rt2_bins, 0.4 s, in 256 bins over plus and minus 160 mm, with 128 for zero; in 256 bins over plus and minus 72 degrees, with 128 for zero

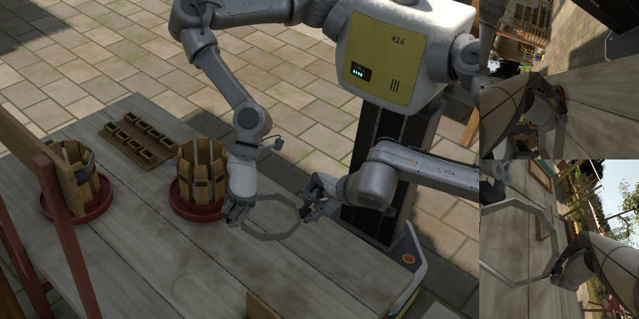R 673 -31 163, 27 -23 -93, 66 75 1, 12, tips 15 31 134, 16 69 135, 7 48 67, -11 47 60. L 542 89 162, 41 -36 -84, 67 75 0, 11, tips 16 -32 134, 20 -70 136, 7 -49 68, -11 -46 60. Base. Camera 1258 514 1048, -56 -50 -66, -67 74 1

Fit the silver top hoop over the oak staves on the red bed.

0 108 48 154 128 128 98 255 128 128 128 128 128 128 128 128 128 128 128 128 141 73 154 128 128 99 255 128 128 128 128 128 128 128 128 128 128 128 128 128 128 128
